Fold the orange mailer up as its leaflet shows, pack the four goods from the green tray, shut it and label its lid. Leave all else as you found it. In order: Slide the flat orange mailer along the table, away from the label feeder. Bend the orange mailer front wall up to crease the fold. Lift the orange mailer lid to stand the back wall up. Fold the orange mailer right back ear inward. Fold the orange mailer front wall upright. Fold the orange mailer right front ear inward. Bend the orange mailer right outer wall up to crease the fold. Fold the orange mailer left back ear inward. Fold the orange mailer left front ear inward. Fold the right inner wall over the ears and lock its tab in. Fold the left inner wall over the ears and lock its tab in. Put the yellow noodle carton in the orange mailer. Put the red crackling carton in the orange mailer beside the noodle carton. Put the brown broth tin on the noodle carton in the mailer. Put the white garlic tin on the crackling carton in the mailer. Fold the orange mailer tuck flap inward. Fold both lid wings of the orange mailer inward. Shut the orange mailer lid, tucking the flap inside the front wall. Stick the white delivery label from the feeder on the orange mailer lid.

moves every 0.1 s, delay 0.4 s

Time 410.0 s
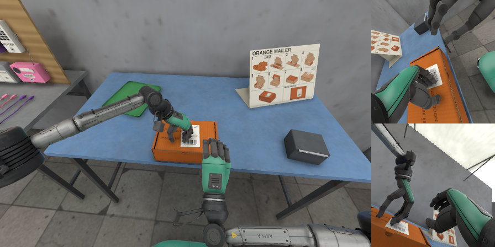C546 R516606321502535594509407535031t515524624i521570625m504570625r488571622l472572609e595587258 L495622343486599498402486483030t515476624i520433625m504431625r487429621l473428609e411567291 E505544

L520504498i501492502m500496502
L511504498i501491502m500495502
Li501489502
Li500488502m500494502
Li500487502
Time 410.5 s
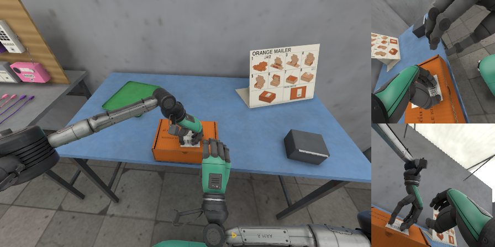C546 R516606321502535594509407535031t515524624i521570625m504570625r488571622l472572609e595587258 L506623341486599498402486483027t515476624i521436624m504433624r487429621l473428609e419569295 E505544

R501499500t500498500i500502500m500502500r500502500l500502500 L500502500i500487502m500494503
R505497500500499500500 L500490500i500487502m500494503
R508493500500498499500t500497500i500502500m500503500r500502500l500502500 L500478500t500502500i500486501m500492502r500498500l500498500
R511490500t500496500i500503500m500504500r500503500l500503500 L497476499i500496500m500497500
R511489498499498499500t500497500m500503500 L493484497t500503500i500504499m500501498l500497500
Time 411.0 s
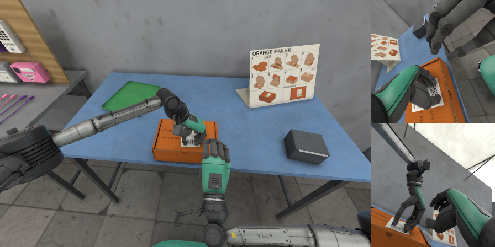C546 R516606321502535594509407535031t515524624i521570625m504570625r488571622l472572609e595587258 L506622341486599498402486483029t515476624i521434625m504431625r487429621l473428609e419569295 E505544

R513488497499498500500t500494500i500506500m500505500r500505500l500506500 L489491495t500503500i500505499m500501498r500497500l500497500
R514486495500498500500t500498500i500502500m500502500r500502500l500502500 L487491496499499500500t500504500i500503499m500499499r500497500l500496500
R515486494t500493500i500507500m500507500r500507500l500507500 L486490495t500505500i500498500m500496500r500495500l500495500
R515487492500499500500t500498500i500502500m500502500r500502500l500502500e516486494 L485490494t500503500i500499500m500498500r500498500l500498500
R515488490500499500500t500493500i500507500m500507500r500507500l500506500 L484489494t500506500i500494500m500494500r500494500l500494500
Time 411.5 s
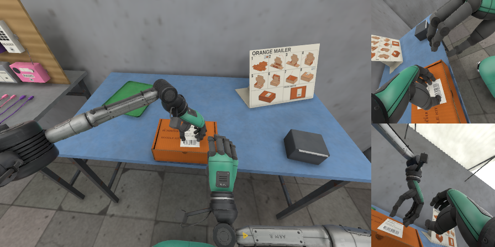C546 R520602320499536593506407536039t515520624i521574625m504574625r488575622l472576609e599584256 L504615340486599498403486483039t515478624i521423626m504426626r487427621l473425609e417566295 E505544

R514489489t500498500i500501500m500501500r500502500l500501500 L484488494t500502500i500498500m500498500r500498500l500498500
R513490488501500500500t501493500i500507500m500506500r500507500l500507500 L484488493t500507500i500493500m500493500r500493500l500495500
R513490488502501500500t501498500i500502500m500501500r500502500l500502500 L485489492t500502500i500499500m500499500r500498500l500499500
R514490487t500493500i500507500m500507500r500506500l501504500 L485489492t500507500i500494500m500494500r500493500l500493500
R513490487502502500500t500498500i500501500m500502500r500501500 L485488492t500502500i500499500m500499500r500499500l500498500
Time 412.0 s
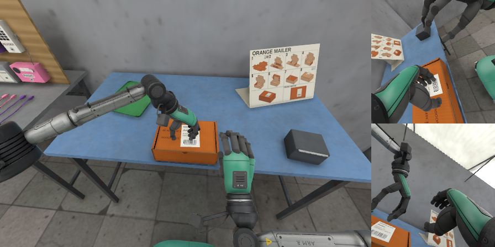C546 R528595316497536593506407536053t514513624i521581626m504581625r487582622l472584609e608577253 L497609338486599497403486482048t515485625i521422625m504421625r487421621l473418609e410564292 E505544

R512491487502502500500t500493500i500506500m500507500r500507500l500506498 L485488492t500507500i500493500m500493500r500493500l500495499
R511492487502502501500t500498500i500502500m500502500r500502500l500502499 L486488491t500502500i500498500m500498500r500499500l500499500
R510493488502502501500t500493500i500507500m500507500r500507500l499506498 L487488492t500507500i500493500m500493500r500493500l499493498
R509493490502502501500t500498500i500502500m500502500r500502500l500501500 L487489492t500503500i500498500m500498500r500498500l499495498
R508493491502502500500t500493500i500507500m500507500r500507500l500505498 L488490493t500508500i500492500m500492500r500492500l500493497
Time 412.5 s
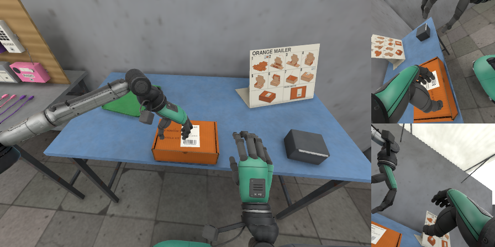C546 R535590310499534594507406534065t515507624i521587626m504587625r487587622l473589609e614572247 L489604334486599497403486482060t515491625i521416625m504416625r487415621l473413610e403562289 E505544

R506494492502502500500t500493500i500506500m500506500r500506500l500505498 L490491493t500503500i500497500m500497500r500497500l500497499
R504496495t500494500 L491492494500501500500t500507500i500492500m500492500r500493500l500493497
L492493494t500505500r500495500
hold
hold
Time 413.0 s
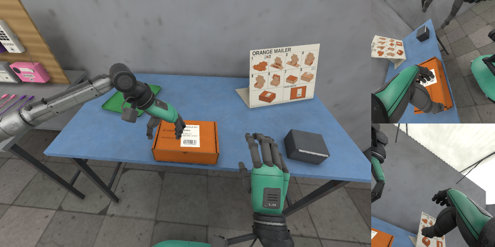C546 R540586304502530595509405530083t515498624i522596626m504596625r487596622l473595607e617569242 L482598330486599497403486482078t515500625i521407626m504407625r487406622l473406607e396558284 E505544

hold
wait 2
R500500499
hold
R500500499
hold
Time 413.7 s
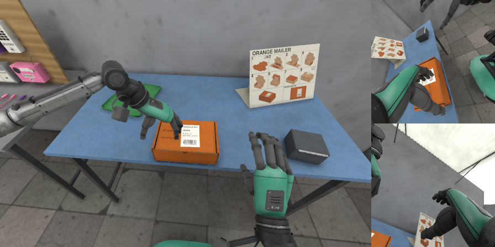C546 R540586303502530595509405530088t515495624i522598626m504598625r487599622l472599605e618569242 L480596328486599497402486483088t514505625i521402626m504402625r487402622l473404606e394557283 E505544

hold
hold
hold
hold
hold
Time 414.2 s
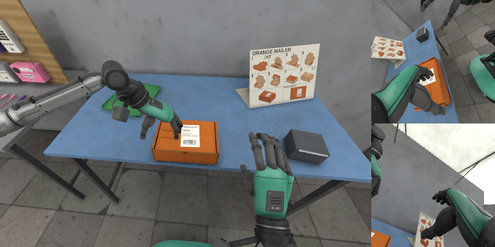C546 R540586303502530595509405530088t515495624i522598626m504598625r487599622l472599605e618569242 L480596328486599497402486483088t514505625i521402626m504402625r487402622l473404606e394557283 E505544

hold
hold
hold
hold
hold
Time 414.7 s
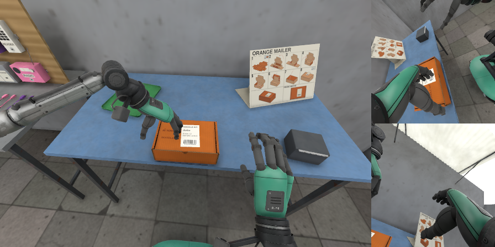C546 R540586303502530595509405530088t515495624i522598626m504598625r487599622l472599605e618569242 L480596328486599497402486483088t514505625i521402626m504402625r487402622l473404606e394557283 E505544

done
